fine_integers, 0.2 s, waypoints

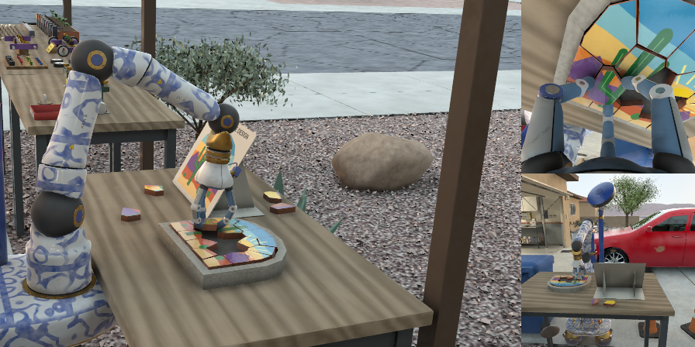R 414 16 63, -14 -3 -99, 4 -100 3, 44, tips 0 -30 146, 26 15 146, -26 15 146. Base. Camera -183 -1535 709, 41 86 -30, 91 -41 6
41435,1607,6257,31016,630,-2123,4441,0,-3029,14597,2605,1505,14630,-2620,1510,14640,0,0,0

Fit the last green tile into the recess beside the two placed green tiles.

41580,1630,6236,31020,628,-2114,2943,0,-1360,13952,418,287,13598,-441,276,13607,0,12,0
